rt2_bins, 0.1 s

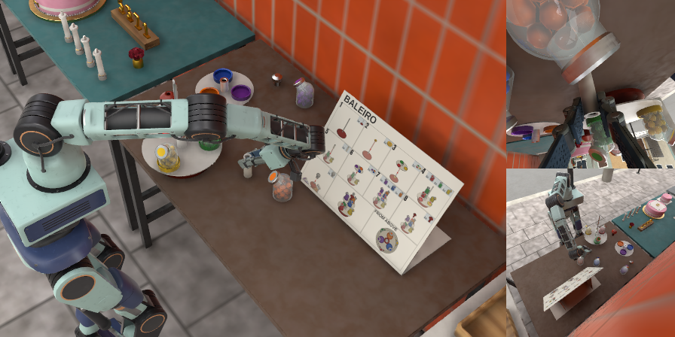R 528 -78 71, -23 67 -70, -95 -31 1, 22. Base. Camera -202 -1103 1463, 39 53 -75, 81 -59 0

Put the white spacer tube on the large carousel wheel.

0 128 128 144 128 128 128 233 128 128 128
